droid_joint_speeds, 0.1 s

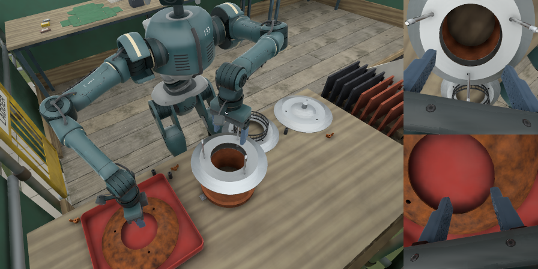R joints 83 71 -103 88 -92 71 -57, 446 -448 73, 1 0 -100, -97 25 -1, 51. L joints 103 -6 -90 62 -78 94 -2, 475 -98 284, 1 -1 -100, -94 -33 0, 88. Torso joints 382. Base. Camera 871 -412 829, -60 33 -73, 54 84 -7

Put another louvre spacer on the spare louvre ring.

[0.04, 0.23, 0.04, 1.00, -0.28, 0.13, 0.13, 0.71, 0.09, 0.52, 0.09, 0.58, 0.07, 0.10, -0.03, 0.55, 0.001, 0.000, 0.000, 0.00]
